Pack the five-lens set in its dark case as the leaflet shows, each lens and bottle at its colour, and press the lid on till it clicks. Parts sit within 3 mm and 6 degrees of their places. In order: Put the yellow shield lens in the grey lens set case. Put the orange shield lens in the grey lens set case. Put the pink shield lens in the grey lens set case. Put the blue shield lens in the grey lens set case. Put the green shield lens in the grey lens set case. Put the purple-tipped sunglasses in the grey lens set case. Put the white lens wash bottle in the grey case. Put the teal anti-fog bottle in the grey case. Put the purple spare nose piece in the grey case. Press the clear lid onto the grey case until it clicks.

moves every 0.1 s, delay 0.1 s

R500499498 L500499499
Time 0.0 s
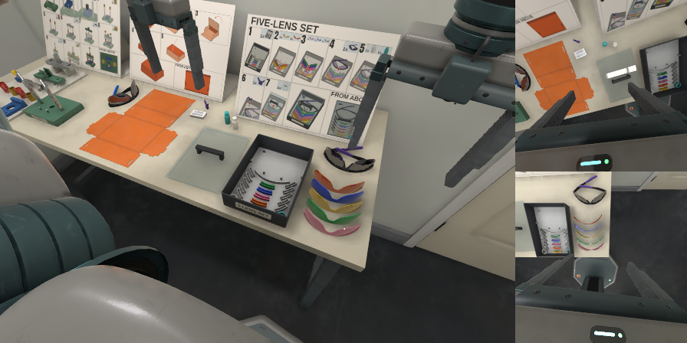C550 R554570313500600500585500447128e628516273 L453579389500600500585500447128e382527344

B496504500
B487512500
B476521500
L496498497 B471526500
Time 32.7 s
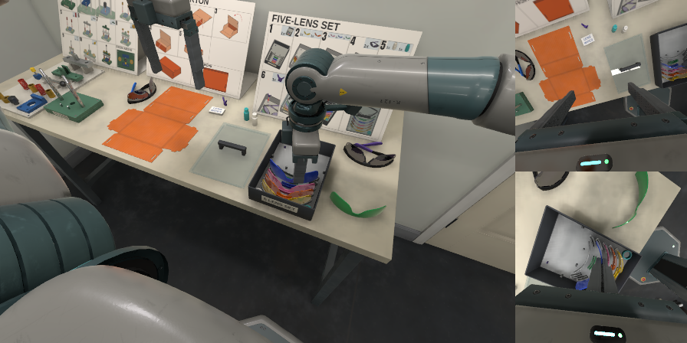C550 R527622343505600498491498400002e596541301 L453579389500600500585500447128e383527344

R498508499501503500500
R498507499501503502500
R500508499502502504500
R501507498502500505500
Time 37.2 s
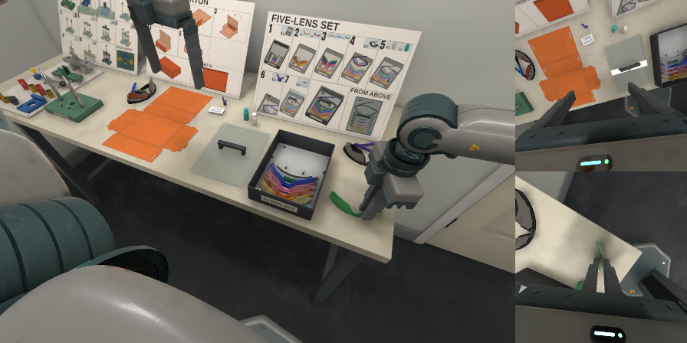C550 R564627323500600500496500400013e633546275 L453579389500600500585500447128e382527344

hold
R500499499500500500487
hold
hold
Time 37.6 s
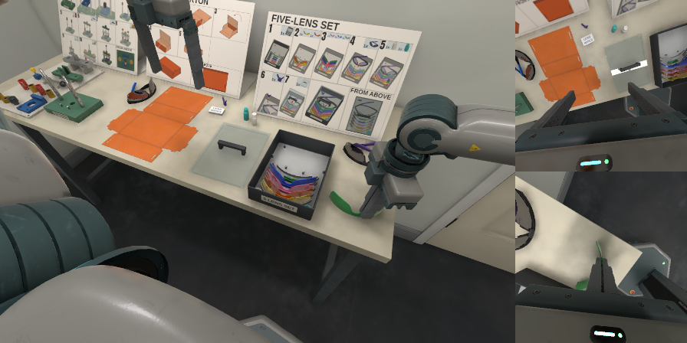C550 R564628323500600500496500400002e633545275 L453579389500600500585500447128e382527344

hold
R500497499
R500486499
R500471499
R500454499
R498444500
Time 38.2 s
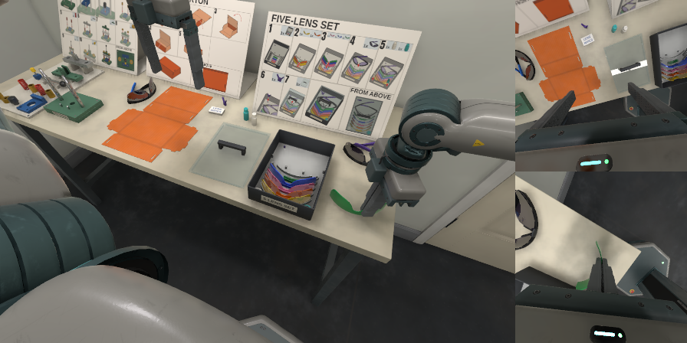C550 R564624323500600500496500400002e633543275 L453579389500600500585500447128e382527344

R487446508500501500500
R474457517
R459476526500502500500
R451490533500502500500
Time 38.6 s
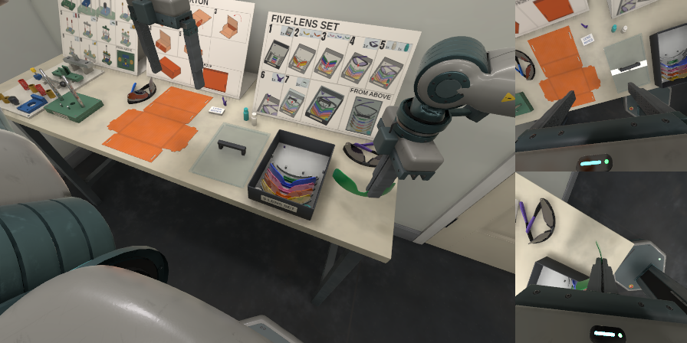C550 R561607326500600500495500400002e630533277 L453579389500600500585500447128e382527344

R446500535500503500500e449499541
R445504536501503500500
R446506535501503500500
R449508533501503500500
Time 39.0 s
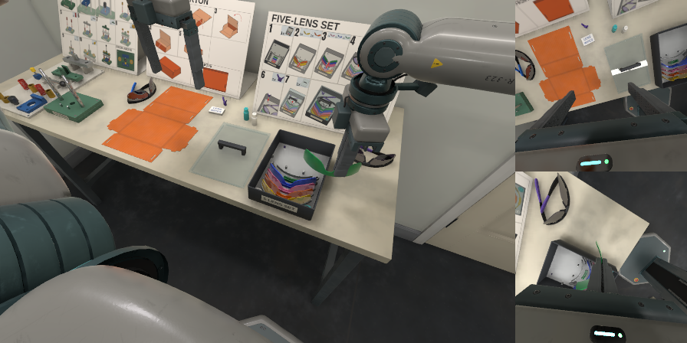C550 R544605337500600499492499400002e614531290 L453579389500600500585500447128e382527344

R461515525
R476520516502502500500
R490517507
hold
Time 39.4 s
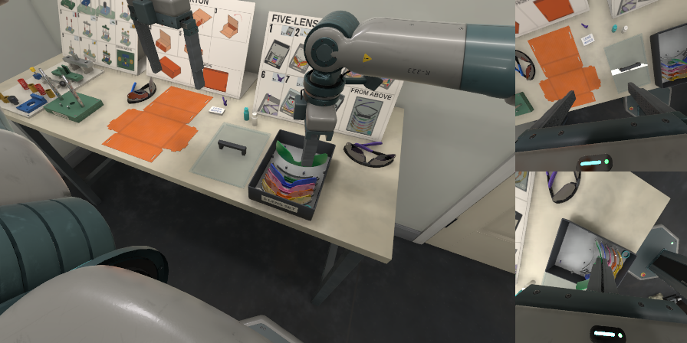C550 R529609347501600499489499401002e599535299 L453579389500600500585500447128e383527343

hold
hold
hold
R500510499499499498500
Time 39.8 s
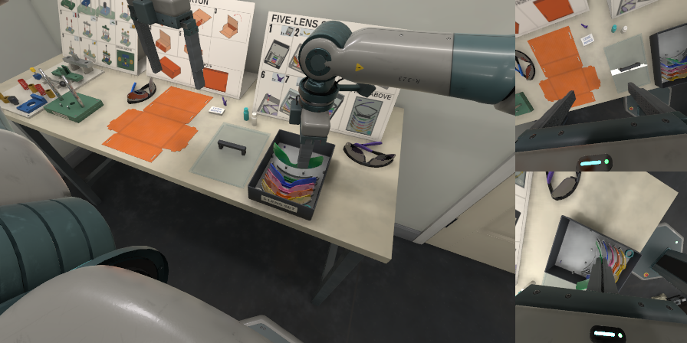C550 R528612348501600500489500401002e598536300 L453579389500600500585500447128e382527344

R501520499498499496500
R501528498498499496500
R500527499
R500521498
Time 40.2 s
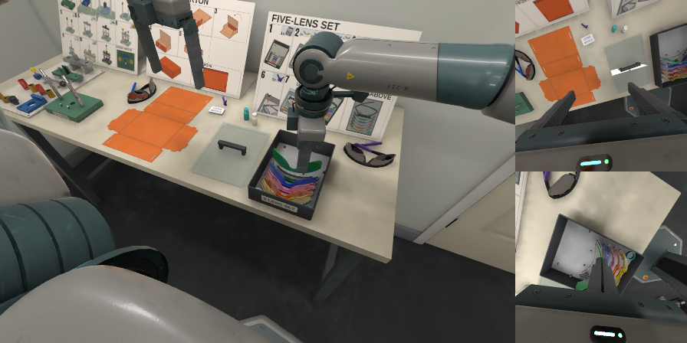C550 R528617348504600498490499401002e596539301 L453579389500600500585500447128e382527344

R500515499
R499510499500502500500
R498508499500503501500
R499507499501502503500
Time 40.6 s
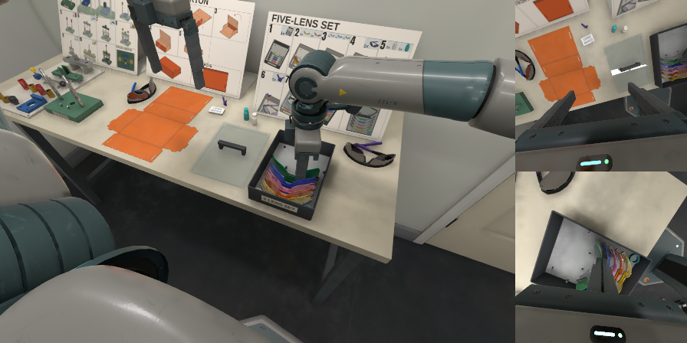C550 R528624348505600498489498401002e595543302 L453579389500600500585500447128e382527344

R501507499502500505500
R501505498
hold
hold
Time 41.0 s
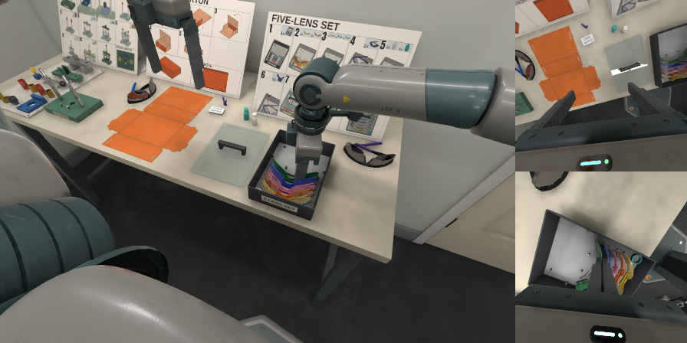C550 R528626348500600499488500401002e598545301 L453579389500600500585500447128e382527344

R500500498500500500500
hold
hold
R501500499500500500510
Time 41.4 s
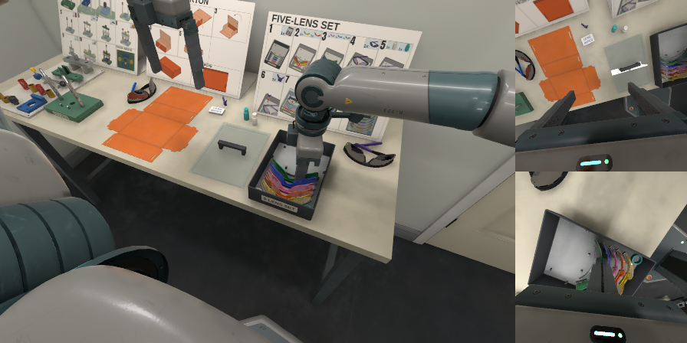C550 R528626348500600500488500401002e598545301 L453579389500600500585500447128e382527344

R501500499500500500507
hold
hold
R500492499
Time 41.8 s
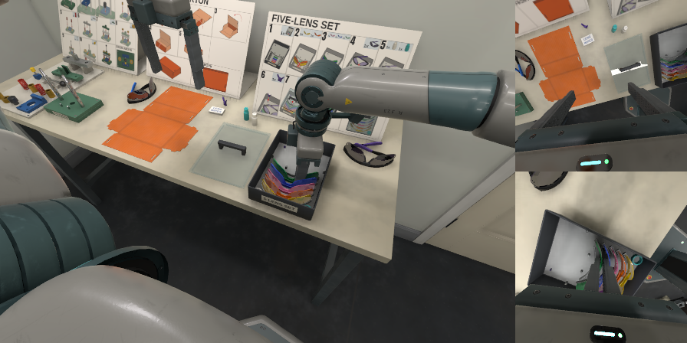C550 R528627348500600500488500401008e598545301 L453579389500600500585500447128e382527344

R500479499
R502462499
R505448500
R517449504498498500505
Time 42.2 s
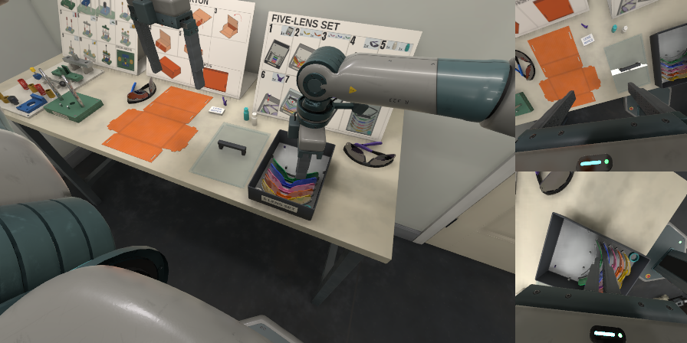C550 R529619348500600500488500401008e598542300 L453579389500600500585500447128e382527344

R535463510496496500500
R552481516494495500500
R561494518493494500500
R564500519493494500503
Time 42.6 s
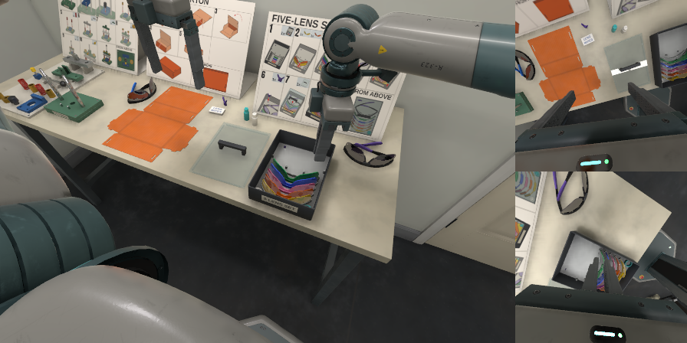C550 R541607352500600495492496400013e603536298 L453579389500600500585500447128e383527344

R564502519493494500500
R565502519494494500503
R564502519494494499500
R564503519494493499503
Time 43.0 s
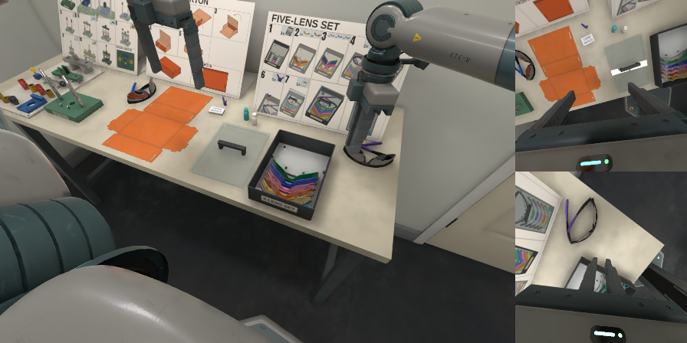C550 R562608359500599487500487401019e608538295 L453579389500600500585500447128e382527344

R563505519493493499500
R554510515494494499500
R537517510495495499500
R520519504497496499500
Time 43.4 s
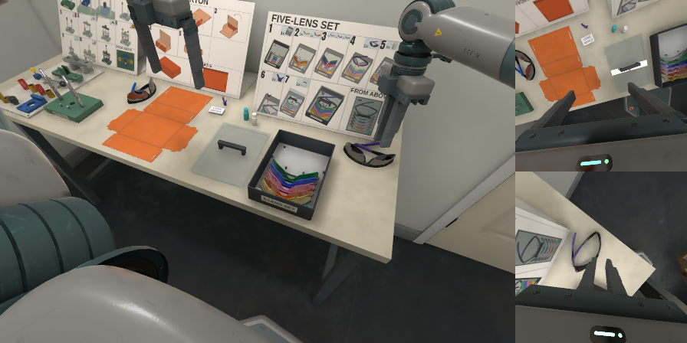C550 R582611365501598479507479403022e606542296 L453579389500600500585500447128e382527343

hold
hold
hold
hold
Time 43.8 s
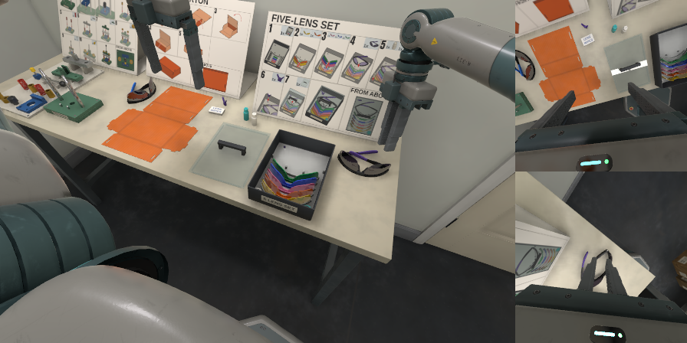C550 R586615366502597477510477403022e604545298 L453579388500600500585500447128e382527343

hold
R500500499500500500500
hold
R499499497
